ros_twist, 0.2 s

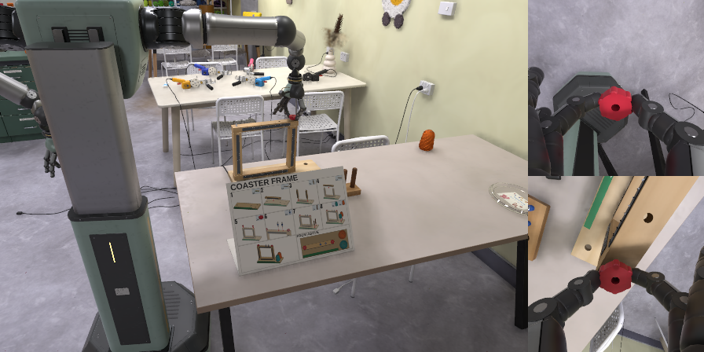R 389 -678 1043, 0 1 -100, 70 72 0, 26, tips 0 -23 144, 23 87 141, 0 20 146, -23 86 142. L 304 296 886, 21 -2 -98, 70 -70 16, 25, tips 0 23 144, 23 -78 145, 0 -20 146, -23 -78 145. Base. Camera -1122 -410 1594, 87 -8 -49, -9 -100 1

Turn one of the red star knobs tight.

right_twist: {linear: {x: 0.001, y: -0.002, z: -0.003}, angular: {x: 0.00, y: 0.01, z: -2.06}}
right_gripper: {position: 0.011}
right_thumb: {thumb_x: 0.000, thumb_y: 0.000, thumb_z: 0.000}
right_index: {index_x: 0.000, index_y: 0.000, index_z: 0.000}
right_middle: {middle_x: 0.000, middle_y: 0.000, middle_z: 0.000}
right_ring: {ring_x: 0.000, ring_y: 0.000, ring_z: 0.000}
left_twist: {linear: {x: 0.000, y: 0.000, z: 0.000}, angular: {x: 0.00, y: 0.00, z: 0.00}}
left_gripper: {position: 0.011}
left_thumb: {thumb_x: 0.000, thumb_y: 0.000, thumb_z: 0.000}
left_index: {index_x: 0.000, index_y: 0.000, index_z: 0.000}
left_middle: {middle_x: 0.000, middle_y: 0.000, middle_z: 0.000}
left_ring: {ring_x: 0.000, ring_y: 0.000, ring_z: 0.000}
cmd_vel: {linear: {x: 0.000, y: 0.000}, angular: {z: 0.00}}
